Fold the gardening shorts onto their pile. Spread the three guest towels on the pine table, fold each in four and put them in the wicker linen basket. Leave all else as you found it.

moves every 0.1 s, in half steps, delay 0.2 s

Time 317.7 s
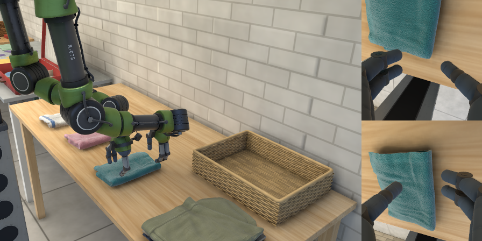C524 R476670557480595524559531426053t500464645i512535647m488535646e431596482 L444670532480595523559530425053t500535646i512465646m488466647e362596559

R482498519483500485500 L485498522482500483500
R483496518483500485500 L485498522482500483500
R482496517483502485500 L485498522482500483500
R483496518483502485500 L486498519483500485500
R482498517484500487500 L486498519484498487500
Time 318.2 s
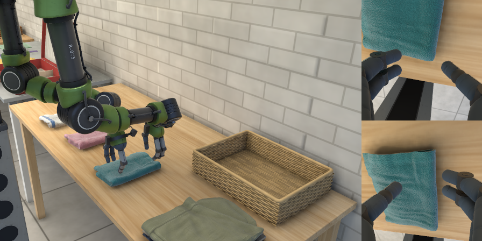C524 R473670561490599511562515423054t500464645i512535647m488535646e429596482 L441670536491599510561514422053t500536646i512465646m488465647e351596563

R485498514488500489500 L489496517488498489500
R489496512492500491500 L490498514492498491500
R493496507494500494500
L497498502498500497500
hold
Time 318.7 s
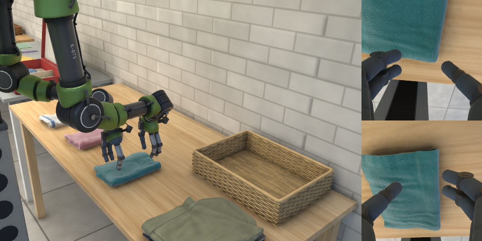C524 R470670564499600501562501422054t500464645i512535647m488535646e429596483 L439670540500600501562501422053t500536646i512465646m488465647e344596563

hold
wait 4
R498498497
hold
hold
hold
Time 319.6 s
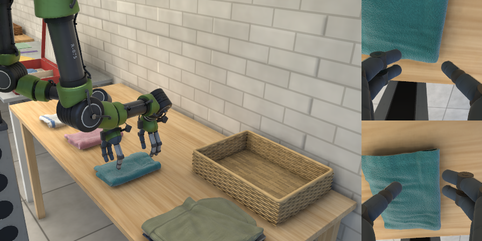C524 R470670565500600500562500422054t500464645i512535647m488535646e429596484 L439670540501600500562500422053t500536646i512465646m488465647e344596563

R500498500
R500506500e501510502 L499506498e502510499
R500522500e501526502 L499524498e502526499
R499542498e501542502 L497544499e502542499
R499556498e501550502 L497556499e503550501
R499560498e501552502 L499560498e504552499
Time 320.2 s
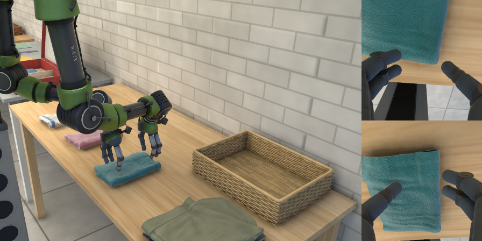C524 R470674564500600500562500422054t500464645i512535647m488535646e430599484 L439674540501600500562500422053t500536646i512465646m488465647e344599563

R499554498e501552502 L499554498e503552501
R497546499e500552500 L499546498e502552499
R497534499e499550498 L497532499e498550501
hold
hold
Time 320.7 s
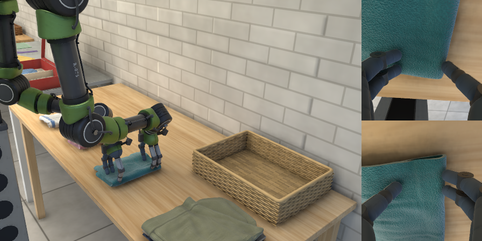C524 R470685564500600500562500422054t500464645i512535647m488535646e430610484 L439685540501600500562500422053t500536646i512465646m488465647e344610563

R499498498
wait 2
L499500498
R499500498 L499502498t500501500
R499502498
L497504499
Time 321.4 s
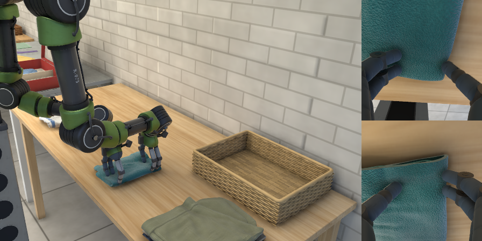C524 R470686564500600500562500422054t500464645i512535647m488535646e429612484 L439686540501600500562500422054t500536646i512465646m488465646e344612563

R499502498 Li500500501
hold
R497502499 L499502498t500499500
Lm500499501
Li500499500
R499502498
L497502499
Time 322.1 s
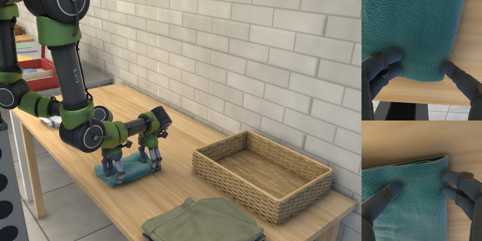C524 R470687564499600500562501422054t500464645i512535647m488535646e430612484 L439686540500600500562500422054t500536646i512465647m488465647e344612563

Lm500499500
hold
Rt500499501
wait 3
L497504499
hold
hold
Rt500499500
hold
Lm500498501
hold
R499502498
L497502499
Lt500499499
Rt500502500i500497500m500498500 Lt500497499i500502500m500502500
R497502499t500505500i500495500m500495500 Lt500495500i500505500m500505500
hold
Rt500505500i500495500m500495500 Lt500496501i500505500m500505500
Rt500505500i500495500m500495500 Lt500495500i500505500m500505500
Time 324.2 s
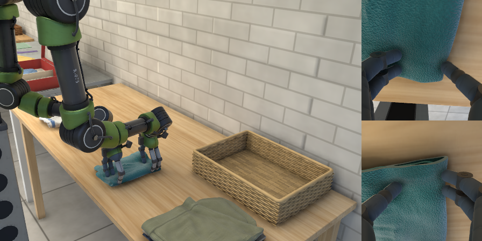C524 R470687565499600501562501422051t500465646i512532647m488533646e430612484 L439687540500600501562500422050t500533645i512466646m488466647e344612563

R499504496t500505500i500495500m500495500 Lt500495500i500505500m500505500
Rt500505500i500495500m500495500 Lt500495500i500505500m500505500
Rt500505500i500495500m500495500 L501504497t500495500i500505500m500505500
Rt500501500i500495500m500495500 Lt500495500i500505500m500505500
Ri500495500m500495500 L501502497t500495500i500505500m500505500
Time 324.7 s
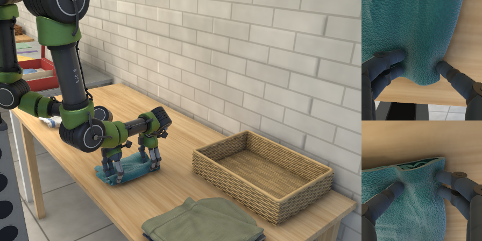C524 R470687565499600501562501422043t500468646i512527647m488528647e430612484 L439687540500600501562500422042t500528646i512469646m488469647e344612563

Ri500494500m500495500 Lt500494500i500500501m500505500
Ri500494500m500495500 Lt500494500i500499500m500505500
Ri500494500m500495500 Lt500494500m500501500
Ri500494500m500494500 Lt500494500
R498502497i500494500m500494500 Lt500493499
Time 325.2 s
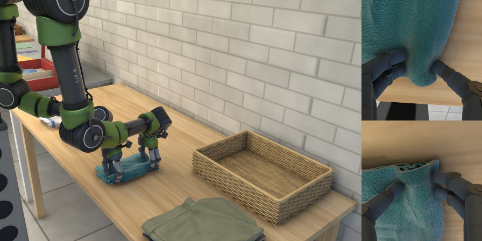C524 R470687565499600501562501422036t500468646i512520647m488522647e430612484 L439687540500600501562500422034t500521646i512470647m488471647e344612563

Rt500501500i500494500m500494500 Lt500493499m500501500
Ri500493499m500494499 Lt500493499
R499504498i500493499m500494499 Lt500496499i500501500m500502500
Rt500501500i500493499m500494499 Lt500487494i500510498m500511497
Ri500493499m500494500 Lt500478488i500519495m500520494
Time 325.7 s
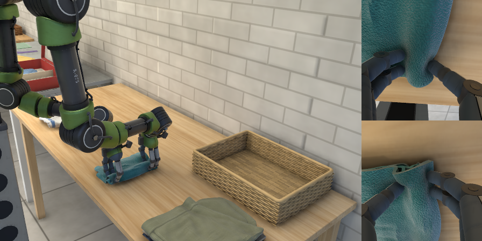C524 R470687564499600501562501422030t500467646i512513647m488516647e430612484 L439686540500600500562500422029t500515646i512469646m488470647e344612563

R499502498i500493499 L497502499t500475486i500523494m500524493
Rt500501500i500493499m500494500
Ri500493499m500493499 L499502498t500483491
Rt500501500i500493499m500493499
Rt500501500i500493499m500493499
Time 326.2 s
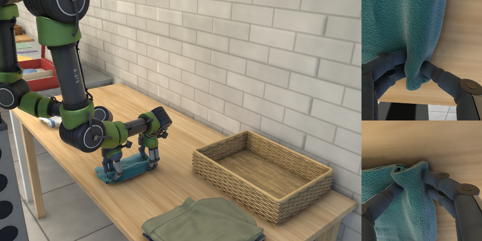C524 R470687564499600501562501422026t500466645i512508648m488511648e430612484 L439687540500600501562500422012t500506641i512476645m488477645e344612563

Rt500501500m500493499 L499502498i500518495m500518495
Rt500501500m500493499
Rt500504500i500495498m500496498 Lt500482491
Rt500515497i500488494m500489494 Lt500482490
Rt500525493i500481490m500482490 Lm500518494
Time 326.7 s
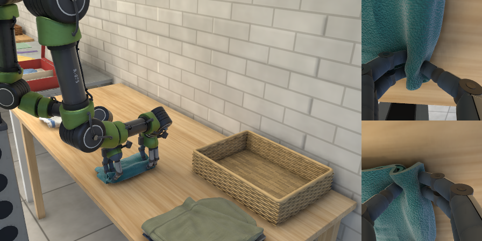C524 R470687564499600500562501422021t500466645i512503647m488505648e430612484 L439687540500600501562500422012t500506641i512476645m488477645e344612563

Rt500529490i500480488m500480489 Lt500482490m500519494
Ri500481489m500482490
Rt500526491 L499504498
R499502498t500525491
R499504498i500483490 L499502498
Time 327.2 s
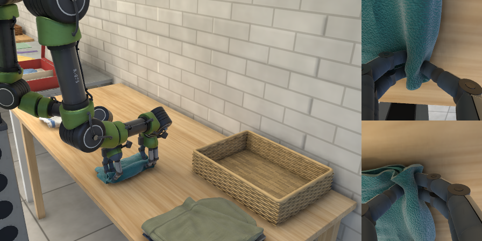C524 R470687564499600500562501422009t500472644i512497645m488498644e430612484 L439687540500600501562500422012t500505642i512476645m488477645e344612563

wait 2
R499496498 L497496499
R497488499 L497488499
R497478502499500498500 L497480502497500499500
R496470505 L495472503t500481489i500519494
R494462506499500498500 L492464505
R491456508 L490458507
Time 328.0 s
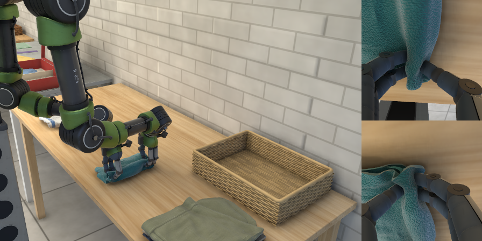C524 R470686564499600500562500422008t500472644i512497645m488498644e429612484 L439685540500600500562500422011t500506642i512476645m488478645e344612563

R490450511 L489450509
R488444515 L489446512
R487440516 L487442516
R485440517 L483442518501498502500
R486440519 L486440519
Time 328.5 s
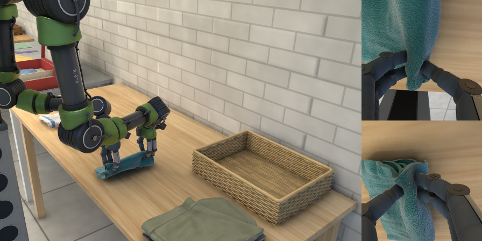C524 R468677566500600500562500422008t500472644i512497645m488498644e429612483 L437677542501600499562499422011t500506642i512477645m488478645e340611563

R488440518500498500500 L488440515
R494442513 L493442512499500503500
R500444507 L498444508499502503500
R507446507498500501500 L508446509498502501500
R517446511 L517446511
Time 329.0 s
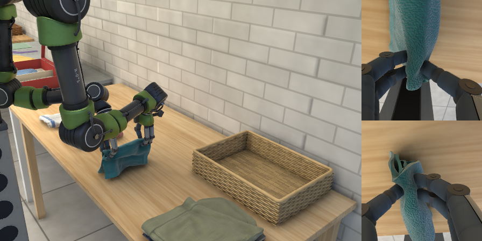C524 R466664570500600500563499422008t500472644i512497645m488498644e430612485 L435664546500600499563500422011t500506642i512477645m488478645e338611562

R526446514500502500500 L526446514
R533446517 L531448518
R536448519 L536450519502500499500
R540450521 L539452520
R540454521 L540454521
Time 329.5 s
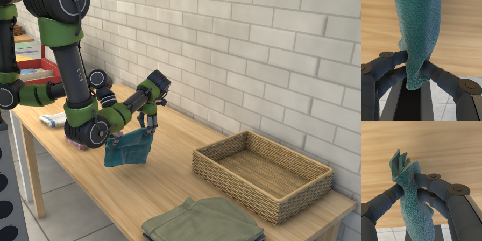C524 R470653573500600499563499422008t500472644i512497645m488498644e434611490 L440653549500600499562499422011t500506642i512477645m488478645e345612562

R540458521 L540458521
R540462521 L539462520
R540466521 L539466520
R540468521 L540468521
R543468522 L541468523
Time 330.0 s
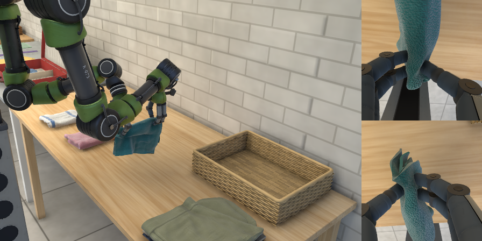C524 R479644578500600499563499422008t500472644i512497645m488498644e440608498 L449644554500600499562499422011t500506642i512477645m488478645e356612562

R544468524500500500500 L544470524
R545470525 L545470525
R545472525 L547474524
R547474524 L547474524
R544478524 L544478524
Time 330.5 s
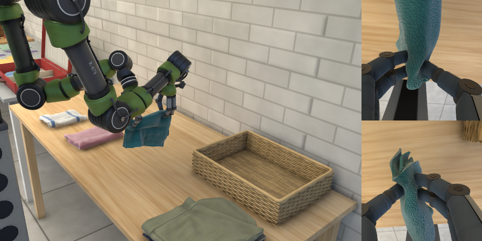C524 R489638583500600499563499422008t500472644i512497645m488498644e448605506 L458638559500600499562499422011t500506642i512477645m488478645e368611564

R541480523 L541482523
R538484521 L538484521
R533486517 L531488518
R526488514 L526490514
R521490510 L519492511
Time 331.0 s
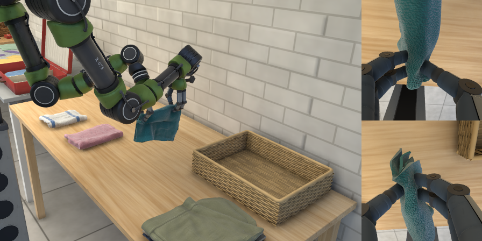C524 R498635588500600499563499422008t500472644i512497645m488498644e455600512 L468635564500600499562499422011t500506642i512477645m488478645e378609566

R512492507 L512494507
hold
L500496500
hold
hold
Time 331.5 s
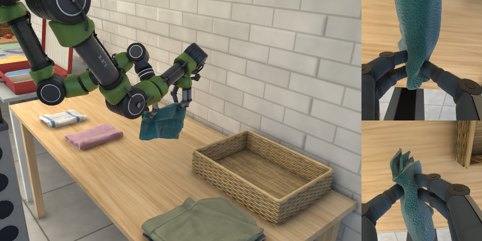C524 R502634590500600499563499422008t500472644i512497645m488498644e457598514 L471634566500600499562499422011t500506642i512477645m488478645e380608566

hold
hold
B503496500
B508488500
R502498499 L501498497 B514478499
B519469499
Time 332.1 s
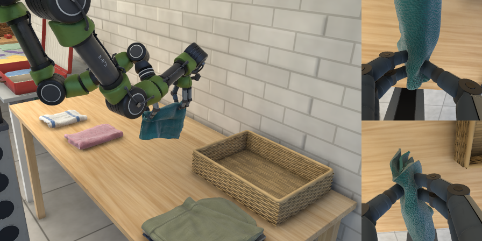C524 R503633590501600499563499422008t500472644i512497645m488498644e459598513 L473634566500600499562499422011t500506642i512477645m488478645e383608566

B524461499
B528454499
B531449498
B533446498
B534444498
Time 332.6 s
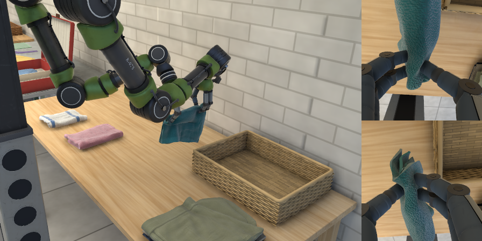C524 R526634582500600499562499422008t500472644i512497645m488498644e477598507 L495634558500600499562499421011t500506642i512477645m488478645e401608560

B535443499
B535443499
B534445498
B532448498
B529453499
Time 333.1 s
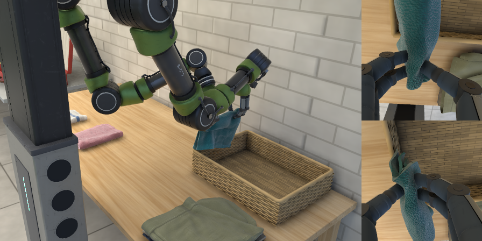C524 R563634568500600499562499421008t500472644i512497645m488498644e517598492 L532634544500600499561500421011t500506642i512477645m488478645e441608546

B525459499
B520466499
B516474499
B510483499
B505493500
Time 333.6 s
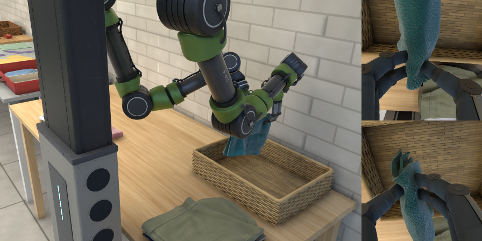C524 R586634559500600499562500421008t500472644i512497645m488498644e540598484 L555634535500600499561500421011t500506642i512477645m488478645e464609537

hold
hold
hold
hold
hold
